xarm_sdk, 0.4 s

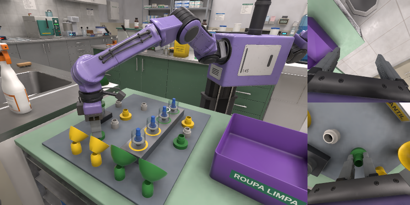R 330 -752 33, 0 0 -100, 99 12 0, 25. L 423 18 282, 0 0 -100, 0 100 0, 94. Base. Camera 810 -666 371, -88 19 -44, 20 98 4
right.set_servo_cartesian([329.8, -752.3, 32.9, -180.0, -0.1, 96.7])
right.set_gripper_position(228)
left.set_servo_cartesian([423.1, 17.9, 282.3, -180.0, 0.0, -180.0])
left.set_gripper_position(850)
base.move(0.0, 0.0, 0.0)

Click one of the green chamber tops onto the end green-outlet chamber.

right.set_servo_cartesian([328.5, -745.5, 102.0, -179.9, -0.1, 96.8])
right.set_gripper_position(0)
left.set_servo_cartesian([423.3, 18.0, 282.2, -180.0, 0.0, -180.0])
base.move(0.1, 0.0, 0.0)
